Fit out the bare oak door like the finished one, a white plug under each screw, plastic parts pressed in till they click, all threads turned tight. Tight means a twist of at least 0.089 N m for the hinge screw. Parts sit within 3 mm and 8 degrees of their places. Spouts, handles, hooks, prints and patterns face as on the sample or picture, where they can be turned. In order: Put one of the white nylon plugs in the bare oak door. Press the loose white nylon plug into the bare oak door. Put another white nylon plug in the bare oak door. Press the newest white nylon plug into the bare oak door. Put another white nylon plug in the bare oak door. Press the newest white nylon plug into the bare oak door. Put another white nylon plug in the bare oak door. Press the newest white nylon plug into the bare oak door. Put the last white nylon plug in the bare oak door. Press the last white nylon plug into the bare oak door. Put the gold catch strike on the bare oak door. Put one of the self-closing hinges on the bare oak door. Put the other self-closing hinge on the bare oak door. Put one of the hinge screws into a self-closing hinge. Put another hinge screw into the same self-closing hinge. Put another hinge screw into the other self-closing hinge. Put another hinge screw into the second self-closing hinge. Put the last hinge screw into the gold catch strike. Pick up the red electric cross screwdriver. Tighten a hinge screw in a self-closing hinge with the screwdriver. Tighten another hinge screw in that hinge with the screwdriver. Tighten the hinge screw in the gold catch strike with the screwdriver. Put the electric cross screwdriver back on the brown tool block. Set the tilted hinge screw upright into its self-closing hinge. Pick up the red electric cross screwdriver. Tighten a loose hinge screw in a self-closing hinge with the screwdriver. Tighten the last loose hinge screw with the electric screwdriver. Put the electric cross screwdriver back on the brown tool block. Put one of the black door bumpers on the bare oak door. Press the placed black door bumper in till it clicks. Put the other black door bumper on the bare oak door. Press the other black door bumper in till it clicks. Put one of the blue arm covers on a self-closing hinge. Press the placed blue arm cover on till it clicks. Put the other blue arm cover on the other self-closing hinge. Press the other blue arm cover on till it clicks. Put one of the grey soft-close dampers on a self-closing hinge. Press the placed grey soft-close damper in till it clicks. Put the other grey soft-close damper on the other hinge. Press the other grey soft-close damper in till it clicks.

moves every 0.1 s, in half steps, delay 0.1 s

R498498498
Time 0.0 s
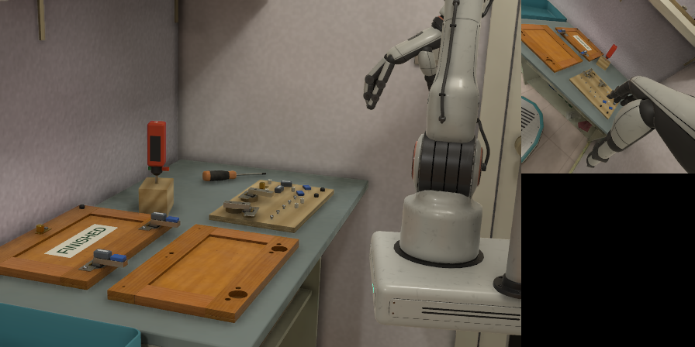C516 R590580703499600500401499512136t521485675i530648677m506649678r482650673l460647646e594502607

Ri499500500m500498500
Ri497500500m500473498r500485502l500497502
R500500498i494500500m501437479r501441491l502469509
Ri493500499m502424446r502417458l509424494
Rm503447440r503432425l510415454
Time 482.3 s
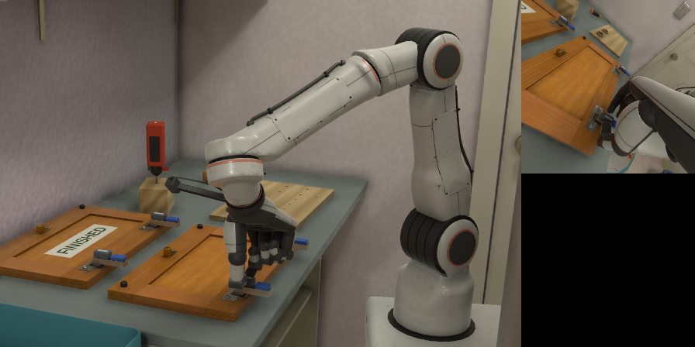C516 R496640561500600498536502593012t525543654i525590657m509561604r486558592l470555583e572538578

Rr500499502
R502492502
R502484502
R502482504502500500500
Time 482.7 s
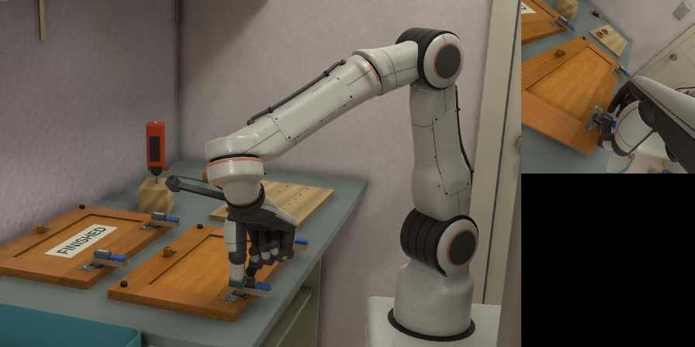C516 R496639561500600498536502593012t525543654i525590657m509562605r486557594l470555585e572538578

R503486506504500498500
R507492513510500495500
R510498521514500495500
R510502521514500495500
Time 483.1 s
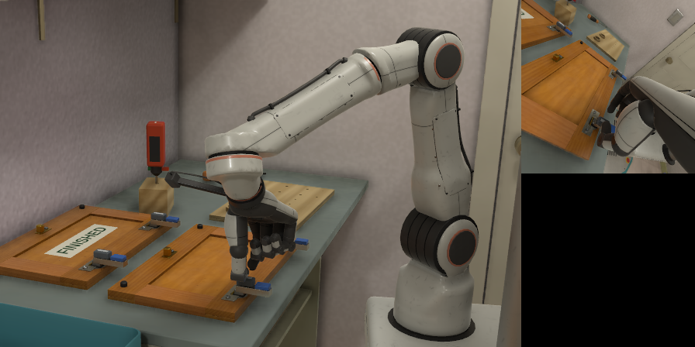C516 R497637563502600503536497593012t525543654i525590657m509562605r486557594l470555585e572538578

R507502515512500495500
R505504508
R502506504
R500510502
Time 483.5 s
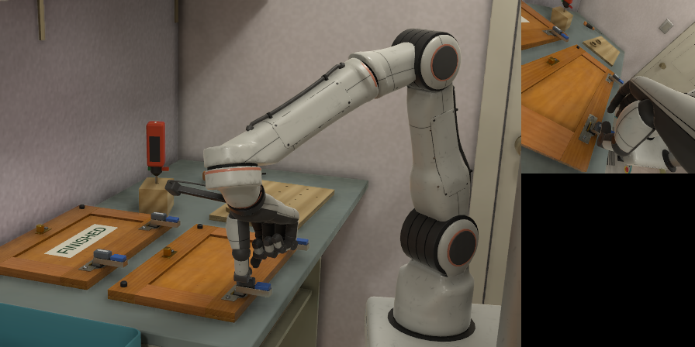C516 R499638566504599509536490593012t525543654i525590657m509562605r486557594l470555585e571539576

R500512502
R502516502
R502518504t500500502
R502522504t500499504
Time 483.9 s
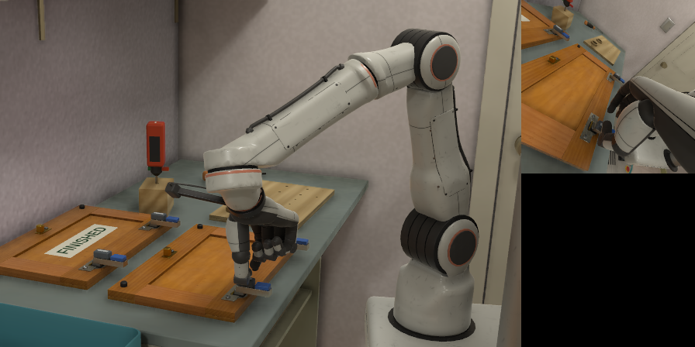C516 R498639566504600509536490593010t524544652i525590657m509562605r486557594l470555585e570539576

R504526506
R504526506t501497505
R505526508t501496506
Rt501495507
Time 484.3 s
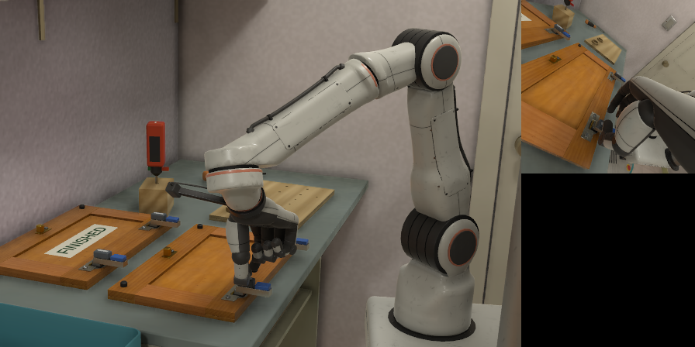C516 R498639565503600508536492593009t523546650i525590657m509562605r486557594l470555585e570539576

Rt502495508
Rt502494508
R505516508t502494509
R505504508t502493509
R504498506t502492509
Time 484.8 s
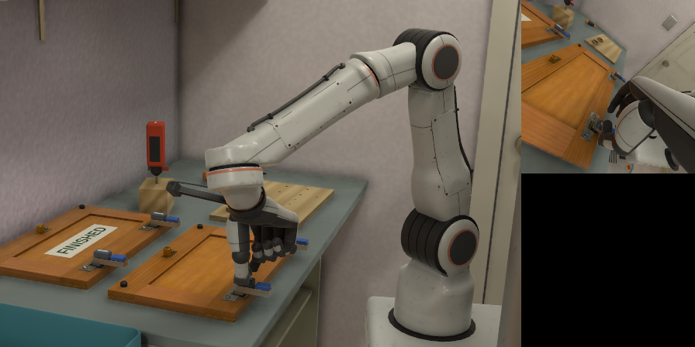C516 R498639566502600507536492593009t524546651i525590657m509562605r486557594l470555585e571539577

R502496504
R500490502t501494504
R500482502
R500458500t500497500
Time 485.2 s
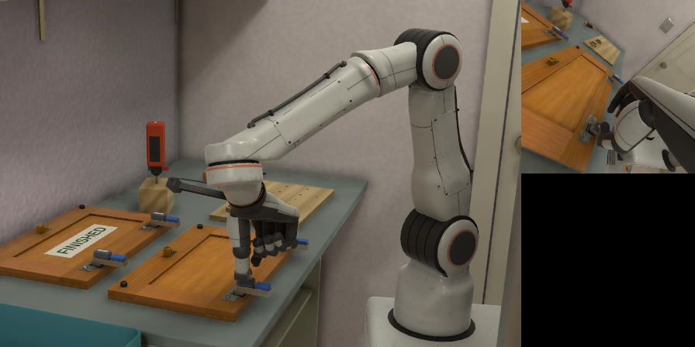C516 R499636567504600509536491593014t525541660i525590657m509562605r486557594l470555585e571539577

R502434502t499503495
R502422502t499505495
R502424502t499504496
R500440500
